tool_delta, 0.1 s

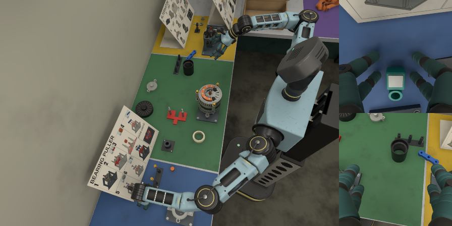R 148 962 929, -66 75 5, 7 -1 100, 108, tips 19 -62 131, 19 62 131, -19 62 131, -19 -62 131. L -256 1179 134, -5 100 2, 42 0 91, 47, tips 19 32 131, 19 -32 131, -19 -32 131, -19 32 131. Base. Camera 1198, -11 88 47, 99 12 0

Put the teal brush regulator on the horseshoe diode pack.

R500500500500500500501i500500500r500500500 L500500500500500500494t500494500i500506500m500506500r500494500 B500500500
